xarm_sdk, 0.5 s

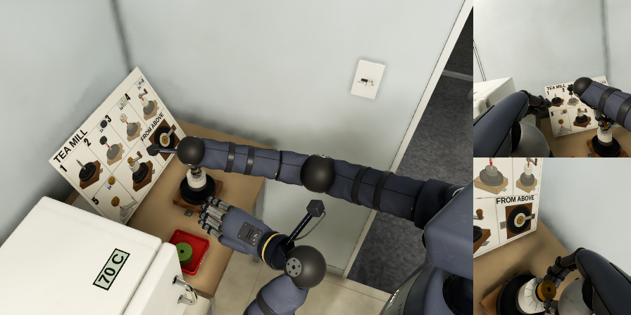R 725 -185 142, 0 0 -100, 48 -88 0, 17, tips 9 31 123, 25 64 125, 7 62 124, -10 43 56, -22 42 51. L 480 -7 333, 52 -42 -74, -85 -26 -45, 96, tips 15 12 123, 21 -106 124, 4 -106 125, -13 -107 122, -28 -104 102. Camera 211 401 1109, 35 -54 -77, -84 -54 0
right.set_servo_cartesian([725.0, -185.0, 142.1, -179.9, -0.2, 28.9])
right.set_gripper_position(154)
right.move_thumb(9.4, 30.6, 123.2)
right.move_index(24.7, 63.6, 124.6)
right.move_middle(6.6, 62.3, 124.0)
right.move_ring(-9.9, 43.1, 55.8)
right.move_little(-21.7, 41.5, 51.2)
left.set_servo_cartesian([480.0, -6.6, 333.4, -148.7, -29.9, -89.8])
left.set_gripper_position(850)
left.move_thumb(15.1, 12.0, 123.1)
left.move_index(21.1, -105.7, 124.2)
left.move_middle(4.0, -106.2, 125.3)
left.move_ring(-12.5, -106.9, 121.5)
left.move_little(-28.1, -104.4, 102.2)

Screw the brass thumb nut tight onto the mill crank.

right.set_servo_cartesian([725.9, -183.9, 142.3, -179.9, -0.2, 28.7])
right.set_gripper_position(18)
right.move_thumb(15.5, 38.2, 120.8)
right.move_index(23.3, 61.1, 123.2)
right.move_middle(5.9, 57.7, 122.0)
right.move_ring(-10.0, 43.4, 55.5)
right.move_little(-21.3, 41.5, 51.2)
left.set_servo_cartesian([480.4, -6.4, 333.1, -148.8, -29.9, -89.8])
left.move_thumb(15.0, 12.0, 123.1)
